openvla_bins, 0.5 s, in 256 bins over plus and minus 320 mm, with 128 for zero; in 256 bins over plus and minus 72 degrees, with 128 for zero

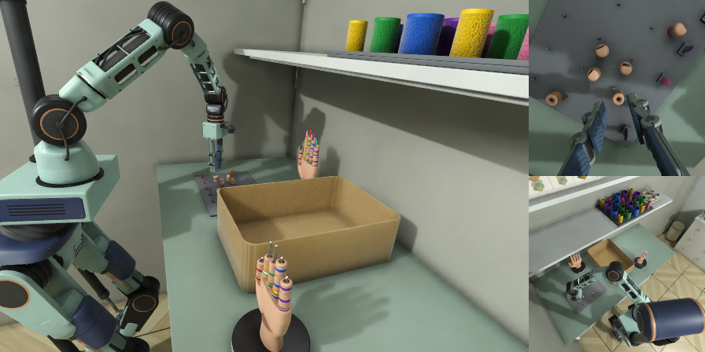R -196 -43 1235, -5 92 38, -38 34 -86, 32. Base. Camera 531, 6 -92 -39

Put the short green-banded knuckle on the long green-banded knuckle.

127 137 131 128 128 128 59 128 128 128
